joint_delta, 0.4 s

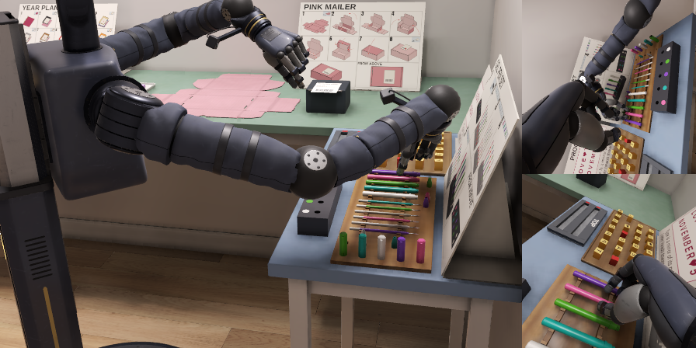R joints 67 35 -41 55 89 -85 -32, 649 -259 50, -23 21 -95, 67 74 0, 7, tips 15 31 125, 15 61 125, 6 44 75, -10 40 66, -21 39 59. L joints 95 28 -74 109 83 -52 -11, 491 -79 227, 43 -23 -87, 3 97 -23, 9, tips 15 -30 124, 15 -63 125, 6 -44 74, -10 -40 66, -21 -39 60. Torso joints 560. Base. Camera -205 -1308 615, 40 83 -39, 89 -45 -5

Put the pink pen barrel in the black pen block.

R479501502501498514488500t500500500i500501500m500500500r500500500l499500501 L500500500500500500501500t500500500i500499500m500500500r500500499l501500499 B500500500
